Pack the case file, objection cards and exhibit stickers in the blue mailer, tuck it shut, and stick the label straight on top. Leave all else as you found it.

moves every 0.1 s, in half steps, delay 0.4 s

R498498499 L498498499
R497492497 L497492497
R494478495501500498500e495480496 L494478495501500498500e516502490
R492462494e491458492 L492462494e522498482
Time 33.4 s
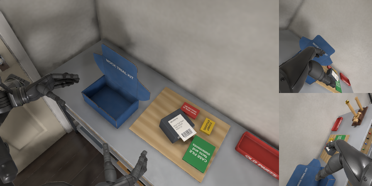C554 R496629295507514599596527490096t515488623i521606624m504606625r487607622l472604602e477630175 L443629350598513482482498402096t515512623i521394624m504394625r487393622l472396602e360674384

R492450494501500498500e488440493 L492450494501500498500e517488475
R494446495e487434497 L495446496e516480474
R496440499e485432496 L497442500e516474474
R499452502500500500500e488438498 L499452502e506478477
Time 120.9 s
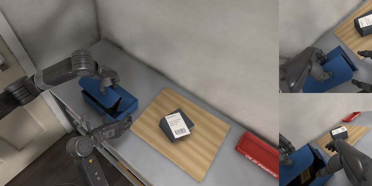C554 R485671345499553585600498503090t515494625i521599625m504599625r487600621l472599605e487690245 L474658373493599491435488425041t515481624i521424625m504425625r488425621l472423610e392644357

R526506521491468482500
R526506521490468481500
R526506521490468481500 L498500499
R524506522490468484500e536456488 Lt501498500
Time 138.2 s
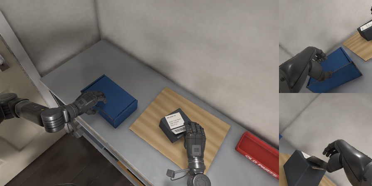C554 R558679337501550587501413550025t515527625i521566625m504567625r488567621l473569609e505677231 L463675361533586539444551435041t515481624i521425625m504425625r488424621l472423610e363672356

hold
R496500502t500506500i500495500m500495500r500495500l500495500
R493504505
R495506503t500506500i500495500m500495500r500495500l500495500
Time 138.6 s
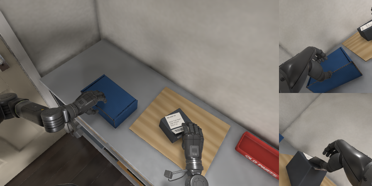C554 R557679336501550587501413550025t515527625i521566625m504567625r488567621l473569609e504678230 L463675361533586539444551435041t515481624i521425625m504425625r488424621l472423610e363672356

R496506499t500506500i500495500m500495500r500495500l500495500
R497506495t500505500i500495500m500495500r500495500l500495500
R497506495t500506500i500495500m500495500r500495500l500495500
Rt500506500i500495500m500495500r500495500l500495500
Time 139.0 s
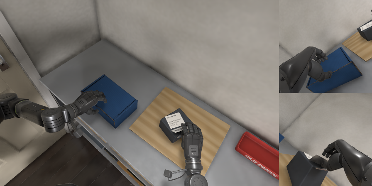C554 R557680337501550587501413550015t515532625i521562625m504562625r488562621l473564609e504679230 L463675361533586539444551435041t515481624i521425625m504425625r488424621l472423610e363672356

R496502499t500506499i500495500m500495500r500500499l500495500
Rt500502499i500494500m500495500r500500499l500495500
Rt501508498i500498499m500499499r500498499l500495500
Rt502513496i499496498m500498498r500498499
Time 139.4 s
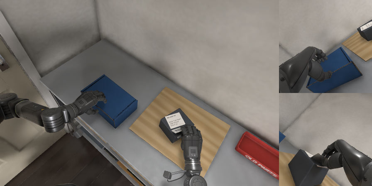C554 R557681336501550587500413550003t515537626i521555626m504556625r487558622l473557609e503680230 L463675361533586539444551435041t515481624i521425625m504425625r488424621l472423610e363672356

Rt502519493i499494496m500497497
Rt503520492m500495497r501497499
Rt503520493i500493496m501493497r501499500l500498500
Rt503516495i499491496
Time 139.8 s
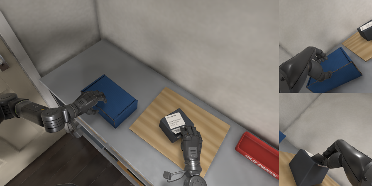C554 R556682336501550587500413550000t514539625i521550625m504555625r487558621l473552609e503680230 L463675361533586539444551435041t515481624i521425625m504425625r488424621l472423610e363672356

R498496499t502515495i499488495
R498488499r500499500 L495496506
R498474499 L490494518499500502500
R496454502 L484490536497502503500e476478514
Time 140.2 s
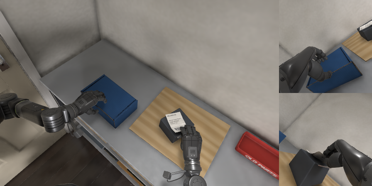C554 R556682336501550587500413550000t515544624i521554626m504555625r488557621l473550610e503680230 L463675361533586539444551435041t515481624i521425625m504425625r488424621l472423610e363672356

R495432506 L479486555495502503500e464470519
R486416514 L472482570495502503500
R471414523501496498500e521470496 L468482577493502505500
R450430529504490495500 L468480580493502505500
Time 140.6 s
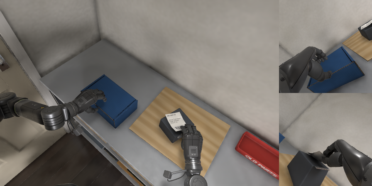C554 R556677337501550587501413550000t515543624i521553625m505554625r488556621l473550609e504679229 L462675365532587538443550435041t515481624i521425625m504425625r488424621l472423610e361670357

R428460537503484493500 L472480575493502505500
R413484543503480493500 L475484562495500503500
R409496542506480492500 L482488545497500503500
R409500542506480492500e483514530 L490492525499500502500
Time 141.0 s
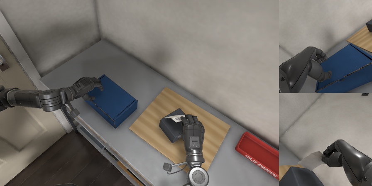C554 R551661341499549587498413549000t515543624i521553625m505554625r488556621l473550609e508673228 L456671381530590533440544433041t515481624i521425625m504425625r488424621l472423610e352663361

R409500542506478492500e484508533 L495494509
R410498541506480492500
R410500541503480493500
R408502544503478493500
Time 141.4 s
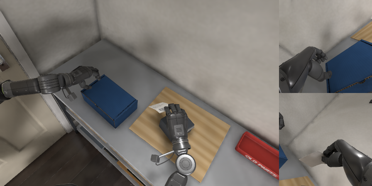C554 R531659351489547588486412545000t515543624i521553625m505554625r488556621l473550609e505676234 L452669391528591530439541432041t515481624i521425625m504425625r488424621l472423610e348660362

R408500544506478492500
R409500542506480492500
R410500541505480491500e477494548
R413498540503480493500e478490546
